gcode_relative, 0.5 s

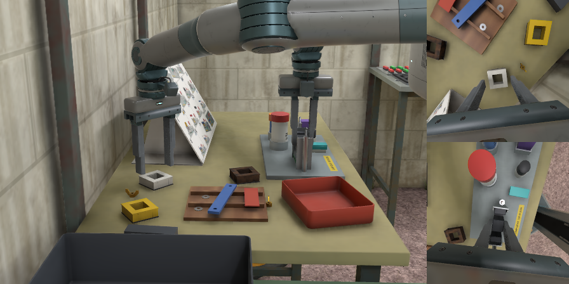R 384 -77 75, 0 -1 -100, -100 0 0, 30. L 746 53 50, 0 0 -100, 70 72 0, 73. Base. Camera 562 1195 454, 4 -96 -29, -100 -4 0

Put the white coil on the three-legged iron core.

T1 G91 G1 X0.8 Y-0.3 Z3.0 A0.0 B0.0 C0.0 S20.7
